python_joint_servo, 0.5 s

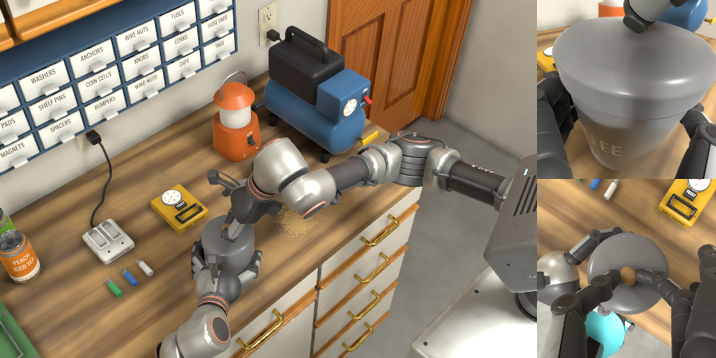R joints 74 4 -70 102 54 -96 140, 595 107 167, 39 25 -89, 60 -80 3, 13, tips 0 -14 144, 23 82 144, 0 16 146, -23 82 144. L joints 16 33 -22 104 -104 37 -128, 599 111 75, 63 -74 -24, -76 -65 0, 101, tips 0 63 145, 23 -56 147, 0 -56 146, -23 -56 146. Torso joints 707. Camera -17 553 1107, 51 -46 -73, -68 -73 -1
right.servo_j([1.296, 0.068, -1.216, 1.783, 0.943, -1.680, 2.444])
right.gripper.move(0.013)
right.move_thumb(0.000, -0.014, 0.144)
right.move_index(0.023, 0.082, 0.144)
right.move_middle(0.000, 0.016, 0.146)
right.move_ring(-0.023, 0.082, 0.144)
left.servo_j([0.285, 0.574, -0.377, 1.824, -1.809, 0.652, -2.235])
left.gripper.move(0.101)
left.move_thumb(0.000, 0.063, 0.145)
left.move_index(0.023, -0.056, 0.147)
left.move_middle(0.000, -0.056, 0.146)
left.move_ring(-0.023, -0.056, 0.146)
torso.move(0.707)

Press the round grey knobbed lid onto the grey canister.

right.servo_j([1.277, 0.071, -1.230, 1.772, 0.930, -1.664, 2.435])
right.gripper.move(0.000)
right.move_thumb(0.000, 0.000, 0.137)
right.move_middle(0.000, -0.005, 0.135)
left.servo_j([0.290, 0.572, -0.378, 1.818, -1.807, 0.654, -2.235])
left.gripper.move(0.097)
left.move_thumb(0.000, 0.061, 0.146)
left.move_index(0.023, -0.054, 0.147)
left.move_middle(0.000, -0.054, 0.146)
left.move_ring(-0.023, -0.054, 0.146)
torso.move(0.706)
